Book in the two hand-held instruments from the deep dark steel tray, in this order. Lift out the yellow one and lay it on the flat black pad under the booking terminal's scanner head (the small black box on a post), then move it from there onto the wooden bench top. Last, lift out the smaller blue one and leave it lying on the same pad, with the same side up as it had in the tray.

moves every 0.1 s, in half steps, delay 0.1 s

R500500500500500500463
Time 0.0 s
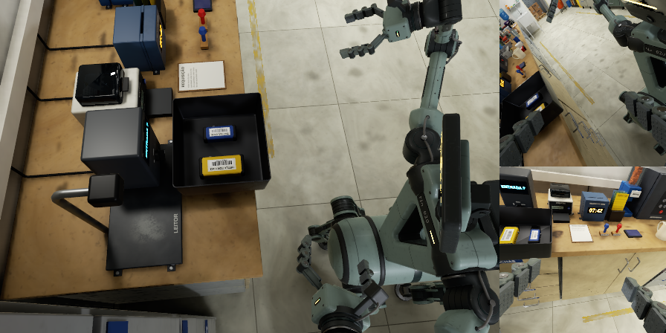C566 R568676421417553517522504597116e657711447 L548676281515554583590527466116e581708195

R492508500
R479522502
R462540505
R446558507
R435568505
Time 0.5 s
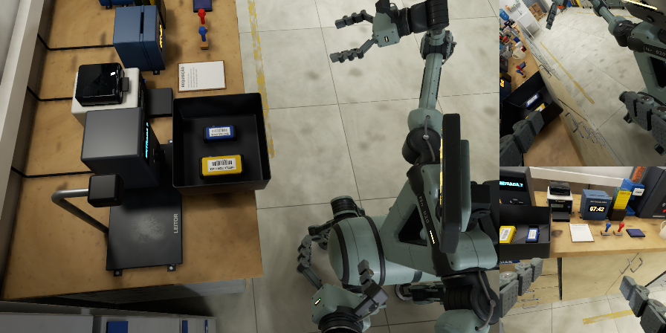C566 R560685422417553517522504597101e654716448 L548676281515554583590527466116e581708195

R431570501
R428566492
R423558477500498497500
R424546456501496493500
R426530439501492490500
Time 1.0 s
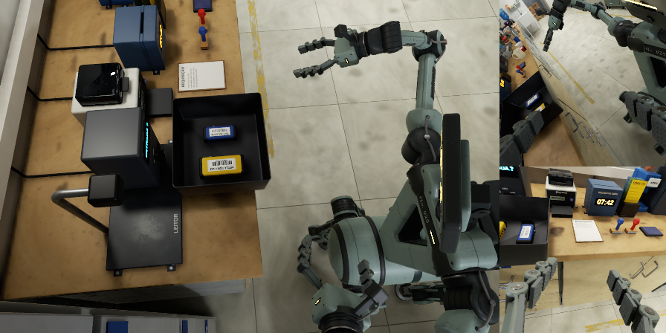C566 R540701417418556516521503598079e644716451 L548676281515554583590527466116e581707195

R434516433500492489500
R443506435500492489500e306554485 Le500502500
R447502437498492490500
R447496425501492490500e356510452 Le500500500
R441500420501492487500e382484450 Le500500500
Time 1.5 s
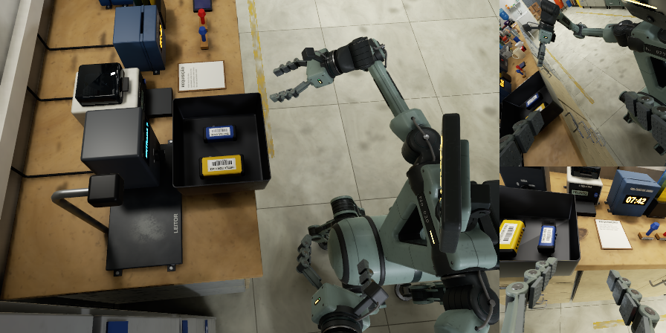C566 R525703401423563510514502599079e605725448 L548676281515554583590527466116e581708195

R438500417501492487500e411462452
R438500417500490489500e432454455
R438500417500490489500e445452459
R438502420500490489500e446452452
R439506418500490489500e450456451
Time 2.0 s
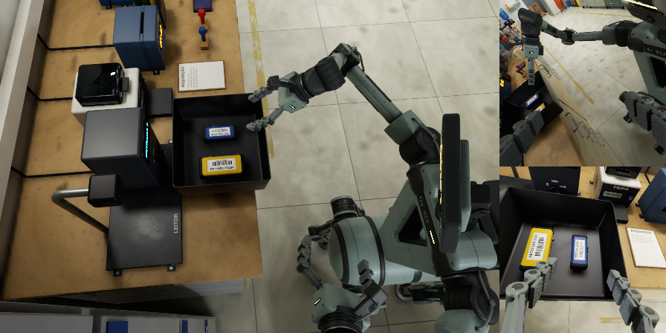C566 R508703378432573505506499600079e579716435 L548676281515554583590527466116e581708195

R438514420498490487500e450470448
R441530425498490487500
R447548431498490490500
R457566443498490490500
R468570459498490490500
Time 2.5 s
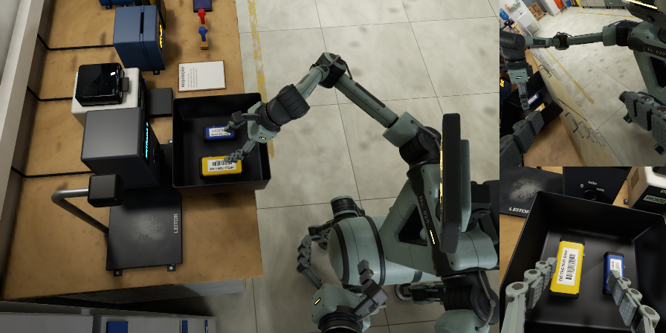C566 R492711357441581499497499600079e565709420 L548676281515554583590527466116e581707195

R479560475498494493500
R490542488498496496500
R497520494
hold
R500500500499500499500
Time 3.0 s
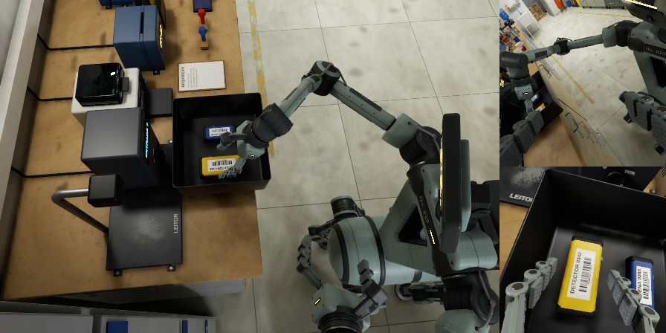C566 R488723352445584496493500600079e561714416 L548676281515554583590527466116e581707195

hold
hold
R499514501
R497526503
R496534504
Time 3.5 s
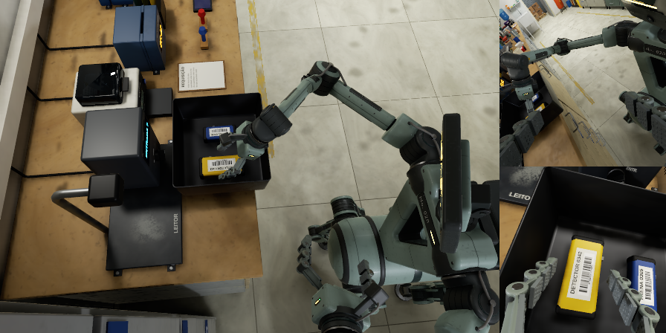C566 R488725352446584496493500600079e561715417 L548676281515554583590527466116e581708195

R496534502500498500500
R497528500
R499520501
R499510501
R500502500
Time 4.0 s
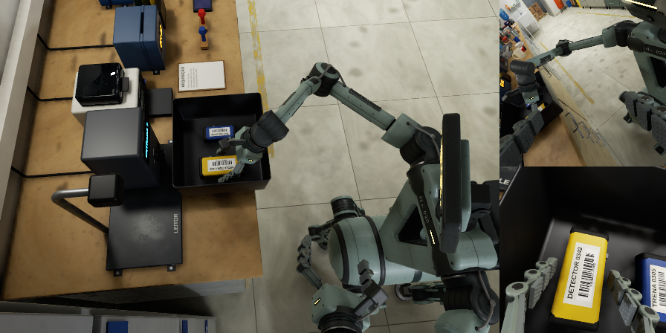C566 R487732353446584496492500600079e563719419 L548676281515554583590527466116e581708195

hold
R500500500500500500469
R500500500
hold
hold
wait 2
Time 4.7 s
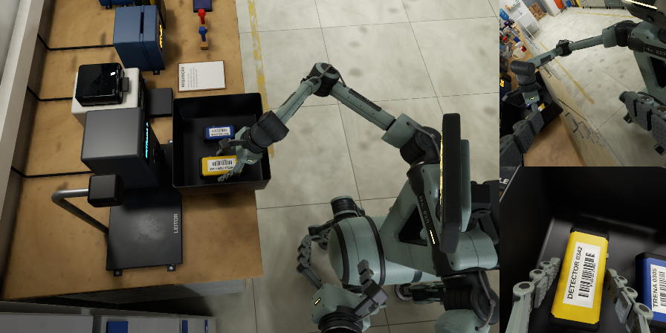C566 R487732353446584495492500600059e563719419 L548676281515554583590527466116e581708195

hold
hold
hold
hold
R500496500 L500496500
R500484500e501480501 L500484500e500484500
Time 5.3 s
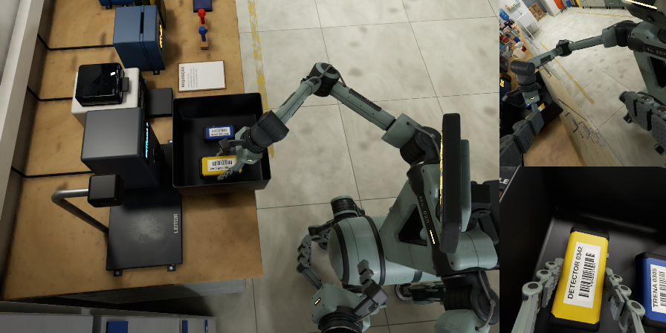C566 R487732353446584495492500600059e563719419 L548676281515554583590527466116e581707195

R500466500e501462501 L500468500e500466500
R501450501e500454500 L503454500e500456500
R501444501e499452499 L500448500e499452504
R500450500e499456499 L500452500e499454504
R501460499e499462499 L501460501e499462501
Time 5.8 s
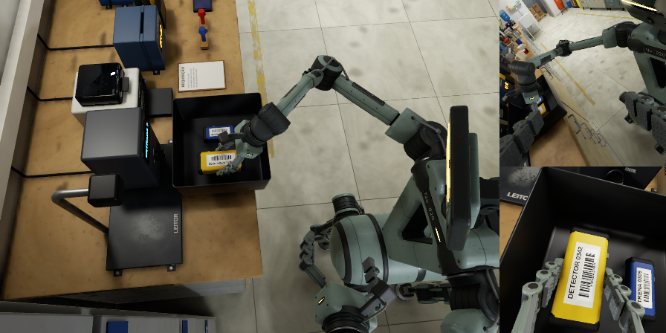C566 R487721353446584496492500600059e563707418 L548665281515554583590527466116e581696196

R501462499e500460500 L500462500e500462500
R500462500e500462500 L500464500e501464499
R500472500e501468501 L501474499e503470494
Re502482504 L500490500e503486494
Le504494496
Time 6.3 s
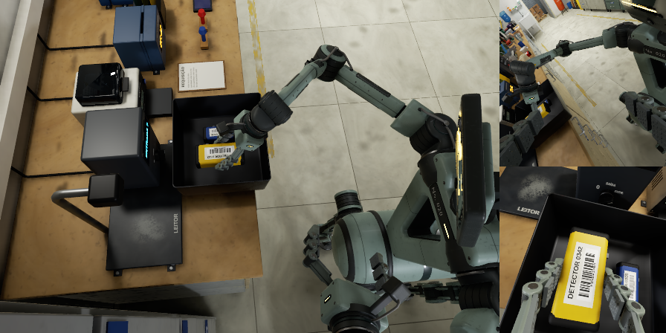C566 R487712353446584495492500600059e563698419 L548656281515554583590527466116e581688195

hold
hold
hold
R497478492
R494460480500498500500
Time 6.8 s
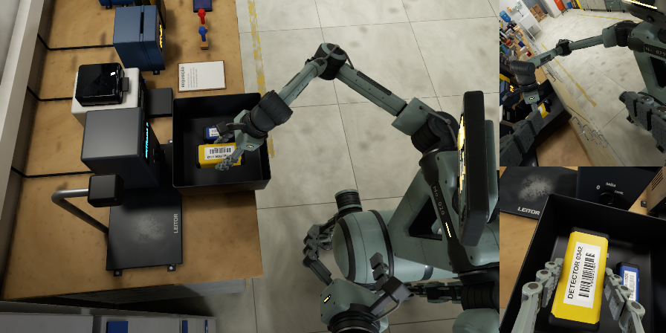C566 R487712353446584495492500600059e563698419 L548656281515554583590527466116e582687195

R492450456500496500500
R485448434501496501500
R482462414501496501500
R483482402500494503500
R481496397500494503500
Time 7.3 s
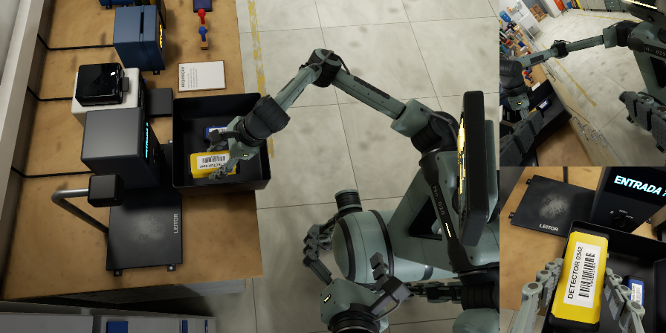C566 R483700336447584494488500599059e553690401 L548656281515554583590527466116e581687195

R477502399499494501500
R463512408499494501500
R449524420499494501500
R432538441499494501500
R418548464
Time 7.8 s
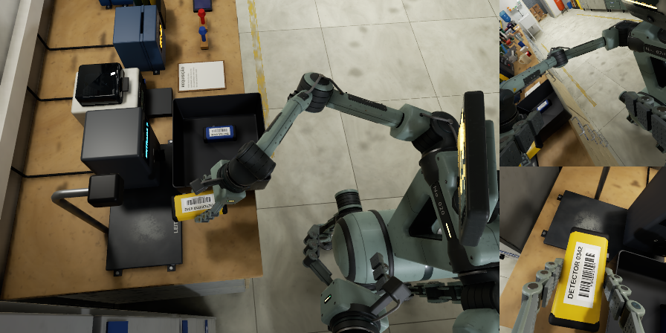C566 R473704311447584491483500599059e546689379 L548656281515554583590527466116e581687195

R413552484500496503500
R412554497500494503500
R415560503497494503500
R419560504499496504500
R435554505500498503500
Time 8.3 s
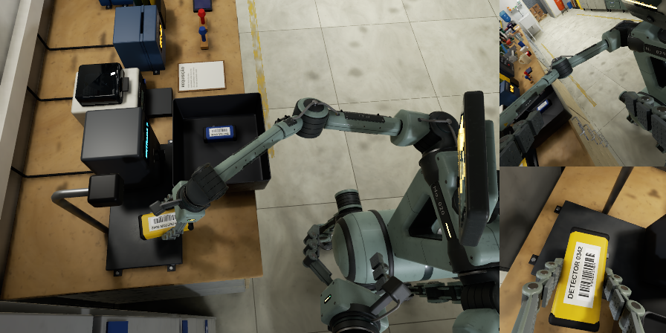C566 R451718307447584488479500598059e544693367 L548656281515554583590527466116e582687195

R453544503
R469532504
R480522503
R489510503
hold
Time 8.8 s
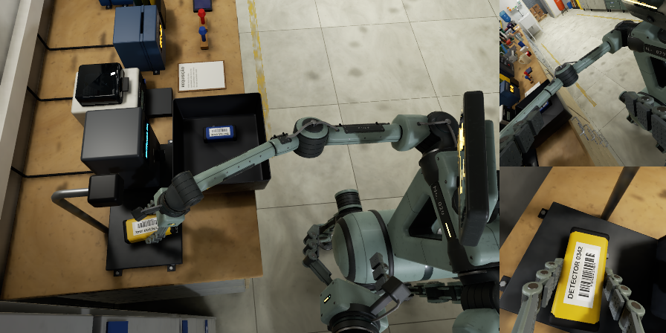C566 R439729308447584488478500598059e544696355 L548656281515554583590527466116e581687195

hold
hold
R500500503500500500520
hold
R500500500
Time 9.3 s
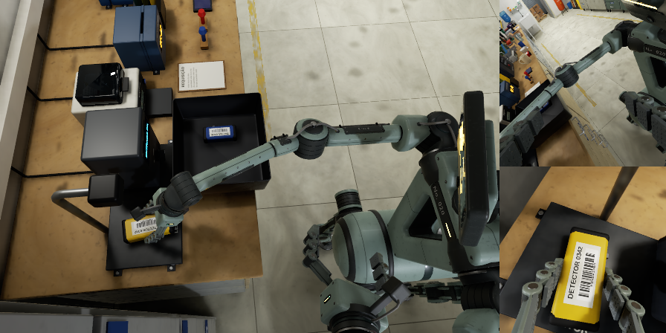C566 R439729308447584488478500597059e544696356 L548656281515554583590527466116e582687195

hold
hold
hold
hold
hold
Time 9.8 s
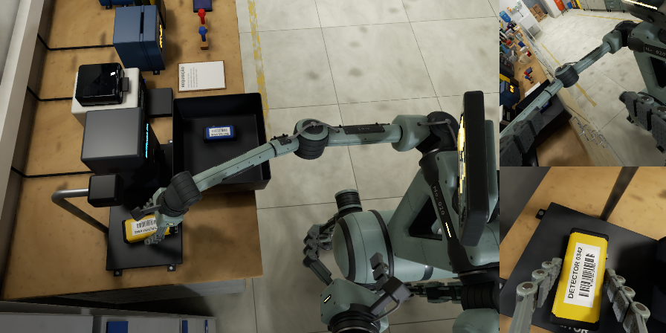C566 R439729308447584488478500597072e544696355 L548656281515554583590527466116e582687195

hold
hold
R501498501
R510490501499500507500
R520480505496500516500
R531470510494500521500
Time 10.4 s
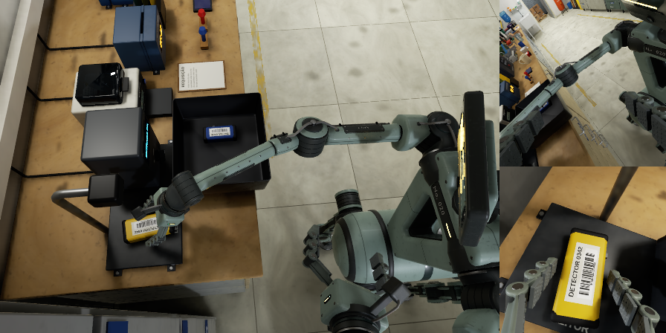C566 R440728308443581488478499598079e544698365 L548656281515554583590527466116e582687195

R536464509494500524500
R531470507495500520500
R523478505496500516500
hold
R503498500
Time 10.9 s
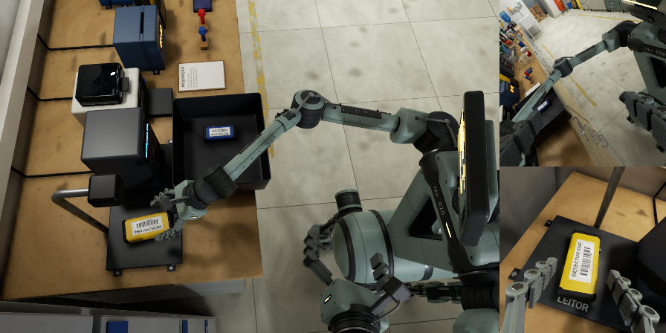C566 R448720310429569485478499598079e545701381 L548656281515554583590527466116e582687195

hold
hold
R489512498
R476524494
R469536493500498500500
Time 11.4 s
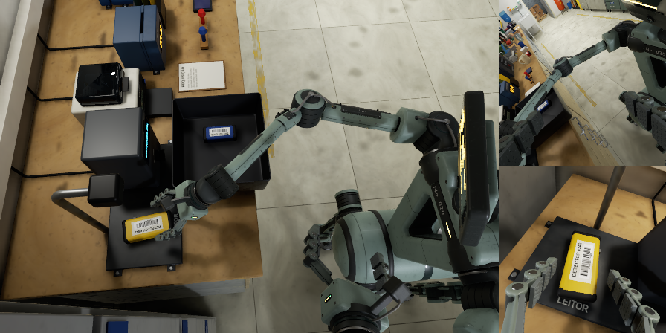C566 R446723310429569484478500598079e545702380 L548656281515554583590527466116e581687195

R469536493
R476528494
R483518495
R490510499
R497504500
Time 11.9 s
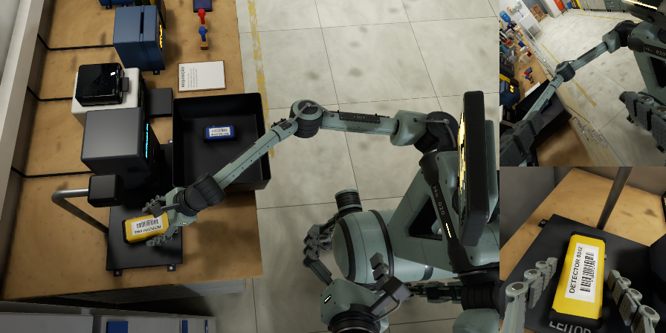C566 R440729308429569484477499597079e544704375 L548656281515554583590527466116e581687195

hold
R500500500500500500469
R500500500
hold
hold
hold
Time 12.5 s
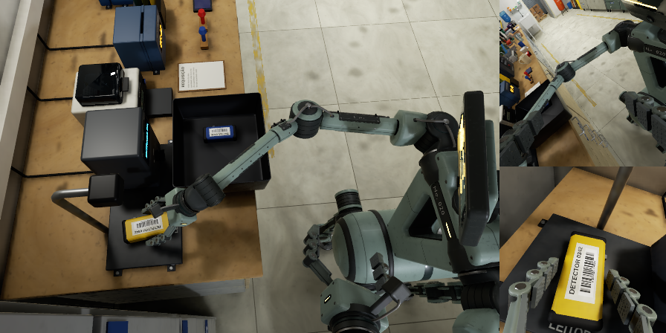C566 R440730308429569484477500597071e544704375 L548656281515554583590527466116e581687195

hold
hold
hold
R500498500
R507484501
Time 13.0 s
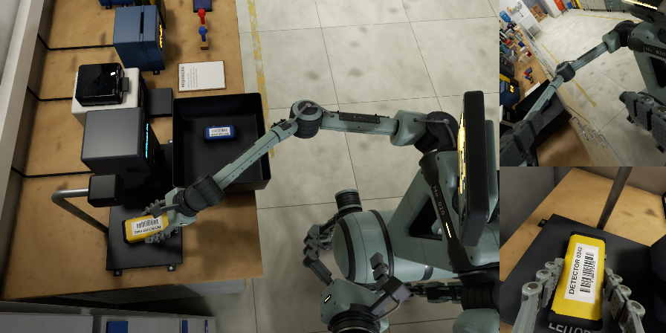C566 R440730308429569484477500597059e544704375 L548656281515554583590527466116e581687195

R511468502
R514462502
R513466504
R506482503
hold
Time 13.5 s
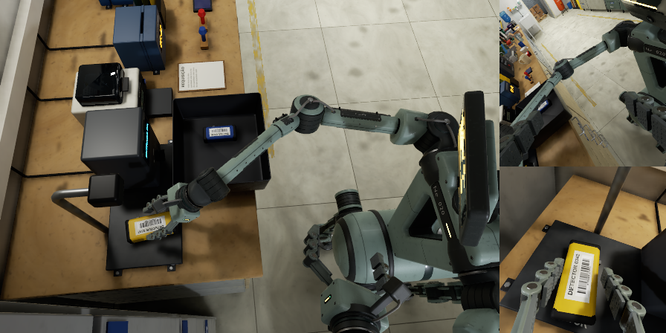C566 R442722309429569484477500597060e544701377 L548656281515554583590527466116e581687195

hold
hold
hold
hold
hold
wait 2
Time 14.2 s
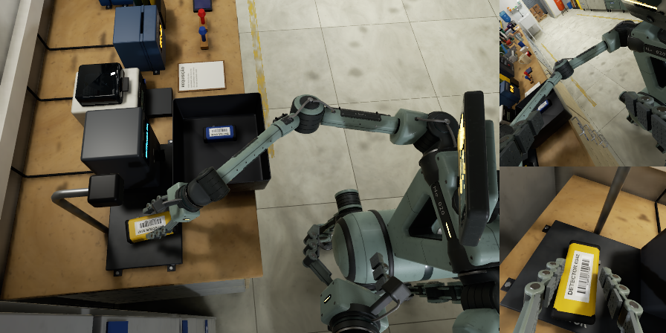C566 R442722309429569484477500597050e544701377 L548656281515554583590527466116e581687195

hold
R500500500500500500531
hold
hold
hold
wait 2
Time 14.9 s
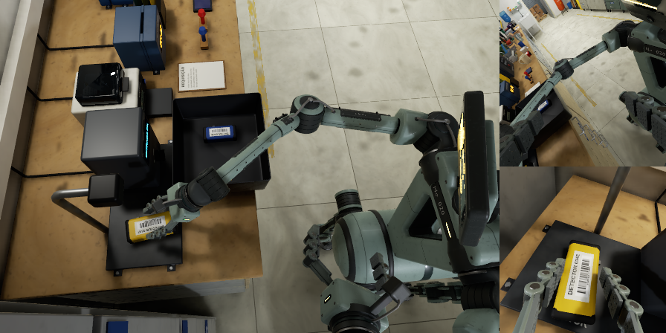C566 R442722309429569484477500597062e544701377 L548656281515554583590527466116e581687195

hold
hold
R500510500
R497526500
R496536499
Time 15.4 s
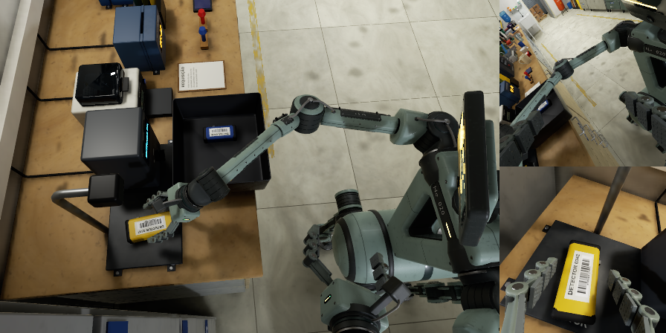C566 R443723309429569484477500597079e544701377 L548656281515554583590527466116e581687195

R494532497
R497520497
R500510500
hold
hold
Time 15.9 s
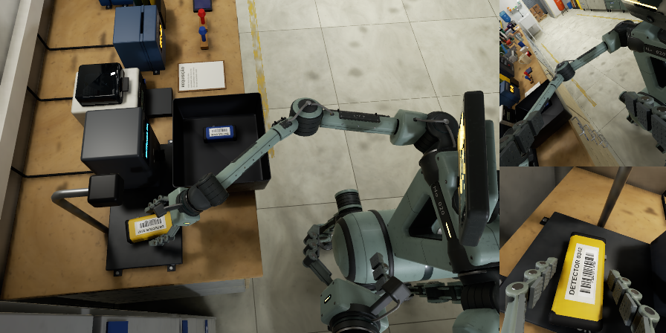C566 R442730308429569484477500597079e544705377 L548656281515554583590527466116e581687195

R500500500500500500469
hold
hold
hold
hold
hold
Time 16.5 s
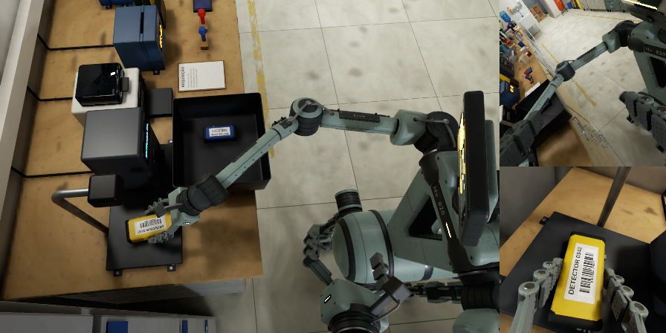C566 R442730308429569484477500597059e544705377 L548656281515554583590527466116e581687195

hold
hold
R503492500
R509476503
R513464504
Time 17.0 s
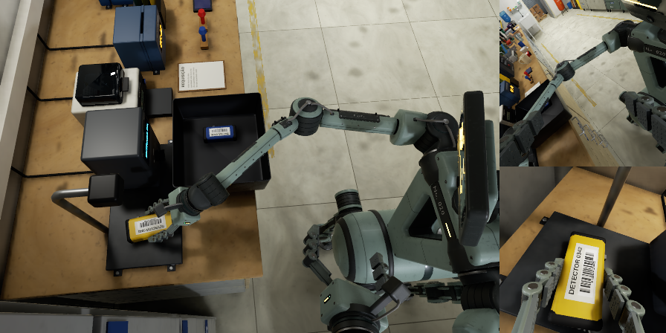C566 R442729309429569484477499597059e544705377 L548656281515554583590527466116e581687195

R514462502
R510472501
hold
R500496500
R500498500
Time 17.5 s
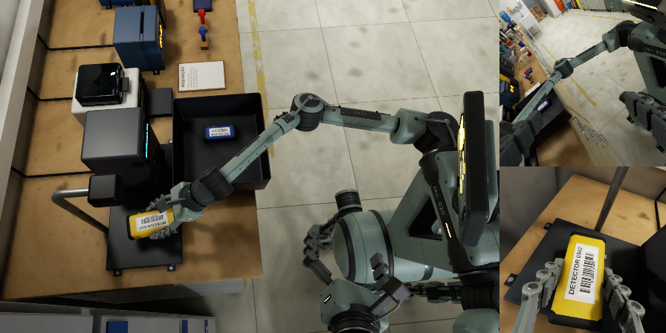C566 R444722309429569484477500597059e545701379 L548656281515554583590527466116e581687195

hold
R510498498
R528500496
R552500494
R575498491
R590498489
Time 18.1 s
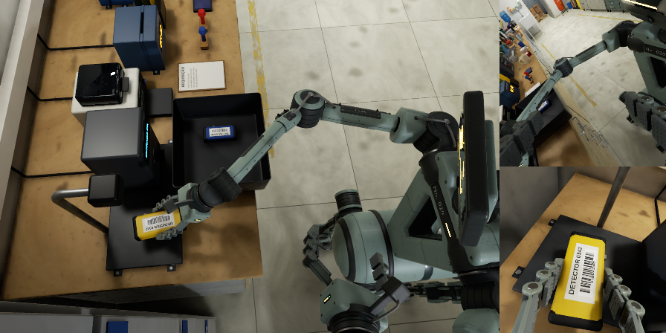C566 R451722308429569484477500597059e545702383 L548656281515554583590527466116e581687195

R597498487
R599506486
R596516486
R579528489
R554540493
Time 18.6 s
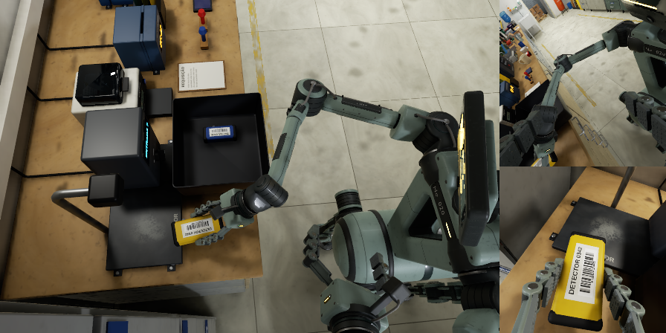C566 R477723305429568484477500597059e548703392 L548656281515554583590527466116e581687195

R530542495
R517532497
R508518500500500497520
R503508500
R500502500500500500500
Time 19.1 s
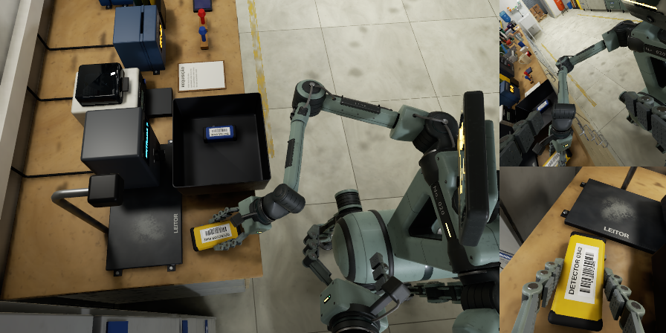C566 R485732303430569484477500597059e549708394 L548656281515554583590527466116e581687195

hold
hold
hold
hold
hold
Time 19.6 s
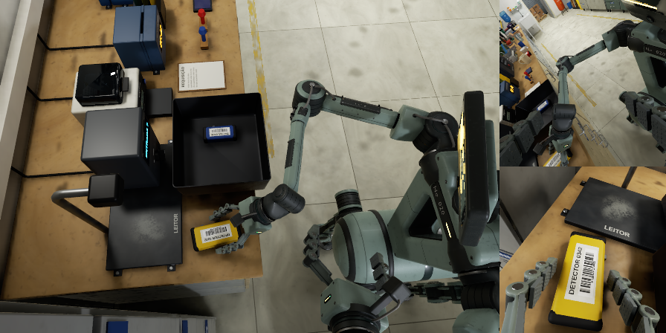C566 R485733303430569484477500597079e549708394 L548656281515554583590527466116e581687195

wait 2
R503480503501502499500
R504458504500502497500
R507434507500502494500e500456497
R510418512503504491500e500444492
R512408525503504491500
